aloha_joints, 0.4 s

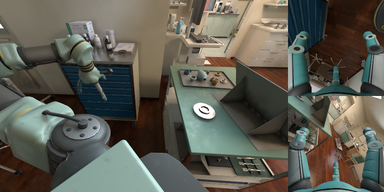R joints -3 126 -81 117 37 103 46, 293 -501 235, 90 43 -7, 42 -83 37, 142, tips 0 -82 147, 71 41 147, -71 41 147. L joints 67 124 -63 130 -123 102 -109, 176 582 182, 9 25 -96, 7 -97 -25, 142, tips 0 82 147, 71 -41 147, -71 -41 147. Torso joints 305. Base. Head 50 42. Camera 73 62 547, 48 57 -67, 77 -64 0
[1.174, 2.170, -1.106, 2.265, -2.140, 1.781, -1.907, 1.00, 0.000, 0.082, 0.147, 0.071, -0.041, 0.147, -0.071, -0.041, 0.147, -0.045, 2.202, -1.418, 2.042, 0.639, 1.791, 0.811, 1.00, 0.000, -0.082, 0.147, 0.071, 0.041, 0.147, -0.071, 0.041, 0.147, 0.305, 0.000, 0.000, 0.000, 0.872, 0.734]

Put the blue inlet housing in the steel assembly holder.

[1.173, 2.168, -1.106, 2.264, -2.140, 1.781, -1.906, 1.00, 0.000, 0.082, 0.147, 0.071, -0.041, 0.147, -0.071, -0.041, 0.147, -0.047, 2.202, -1.415, 2.043, 0.641, 1.789, 0.811, 1.00, 0.000, -0.082, 0.147, 0.071, 0.041, 0.147, -0.071, 0.041, 0.147, 0.305, -0.011, 0.110, -0.247, 0.870, 0.734]
